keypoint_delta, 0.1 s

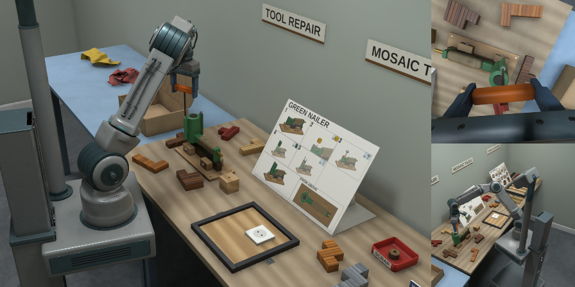R -113 712 1713, 0 100 -1, -82 0 57, 83. Base. Camera 980, 0 48 88, 100 0 0

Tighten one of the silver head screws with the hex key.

R499505501494500507509501494
